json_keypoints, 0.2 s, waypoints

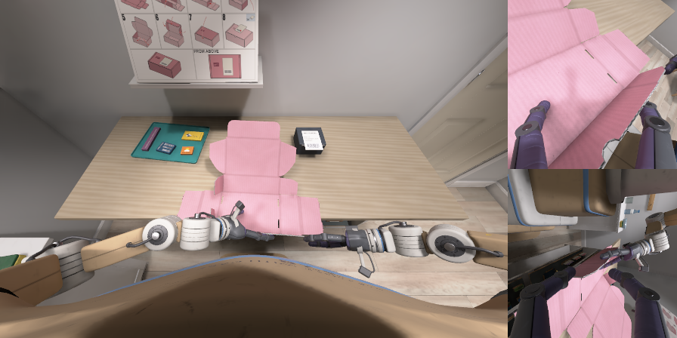R 189 -177 918, 6 90 -43, 2 43 90, 50, tips 0 -34 146, 0 33 147. L 256 -3 877, 31 -60 -74, -67 -69 28, 126, tips 0 75 146, 0 -74 147. Base. Head 0 56. Camera 84 -2 1473, 56 0 -83, 0 -100 0
{"right": {"points": [181.6, -285.1, 968.8, 188.1, -191.7, 886.0, 189.8, -161.9, 949.1], "thumb": [0.0, -33.7, 146.3], "index": [0.0, 32.7, 146.6]}, "left": {"points": [218.7, 68.9, 966.4, 206.6, -53.0, 897.5, 304.5, 47.7, 857.1], "thumb": [0.0, 74.7, 145.9], "index": [0.0, -73.8, 146.5]}, "base": [0.0, 0.0, 0.000], "head": [0.002, 0.978]}

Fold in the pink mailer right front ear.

{"right": {"points": [184.4, -275.1, 963.6, 190.8, -181.9, 880.6, 192.6, -151.9, 944.1], "thumb": [0.0, -34.1, 145.8], "index": [0.0, 32.8, 146.6]}, "left": {"points": [218.8, 71.9, 958.1, 205.7, -51.3, 891.8, 300.1, 50.2, 845.6], "thumb": [0.0, 73.7, 145.9], "index": [0.0, -73.1, 146.8]}}
